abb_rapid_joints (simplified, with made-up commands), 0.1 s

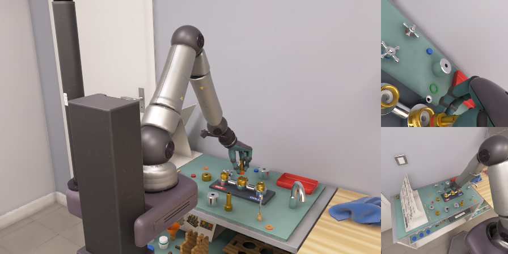R joints -11 42 -8 111 66 -16 -59, 559 -18 116, -4 -23 -97, 99 -14 -1, 17, tips 16 30 124, 24 63 125, 7 63 125, -10 43 56, -22 42 51. Torso joints 737. Base. Camera -604 -604 724, 77 55 -32, 58 -81 -1
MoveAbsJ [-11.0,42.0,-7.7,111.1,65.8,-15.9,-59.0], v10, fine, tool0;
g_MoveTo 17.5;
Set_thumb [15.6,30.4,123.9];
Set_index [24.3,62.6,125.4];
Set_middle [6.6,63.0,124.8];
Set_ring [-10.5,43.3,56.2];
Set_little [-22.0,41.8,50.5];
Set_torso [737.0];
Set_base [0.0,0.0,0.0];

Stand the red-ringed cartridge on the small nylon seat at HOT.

MoveAbsJ [-19.6,44.3,-7.2,105.5,98.5,-25.3,-75.8], v400, fine, tool0;
g_MoveTo 2.7;
Set_thumb [17.2,44.4,119.9];
Set_index [22.8,55.0,123.2];
Set_middle [6.3,56.8,122.4];
Set_ring [-10.6,43.5,56.2];
Set_little [-21.3,40.9,51.0];
